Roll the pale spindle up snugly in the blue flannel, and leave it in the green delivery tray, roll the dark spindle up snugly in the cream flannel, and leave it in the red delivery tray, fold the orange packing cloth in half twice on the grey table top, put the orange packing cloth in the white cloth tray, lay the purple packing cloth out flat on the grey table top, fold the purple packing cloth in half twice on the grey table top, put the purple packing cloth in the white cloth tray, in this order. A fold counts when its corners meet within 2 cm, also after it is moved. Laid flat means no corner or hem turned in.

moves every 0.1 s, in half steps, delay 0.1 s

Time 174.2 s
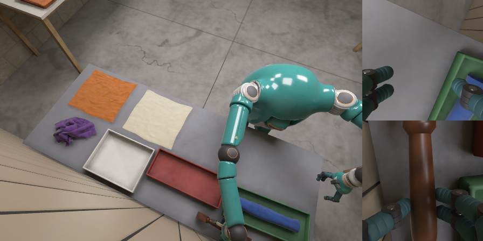C566 R557765225499600498543503590024t500480645i512520646m488521646e557701301 L678732269499599489493489401067t500543645i512459647m488458646e747686301

R500470503
R500470503
R501470506e489476507
R502468507
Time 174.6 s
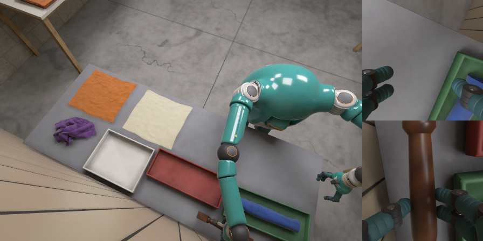C566 R557759226499600498543503590024t500480645i512520646m488521646e556698301 L678732269499599489493489401067t500543645i512459647m488458646e747686301

R502472507
R503476505
R502482504
R502488504
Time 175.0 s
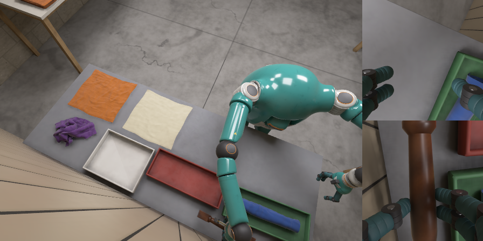C566 R557753227499600497543503590024t500480645i512520646m488521646e554694303 L678732269499599489493489401067t500543645i512459647m488458646e747686301

hold
R500496500
hold
hold
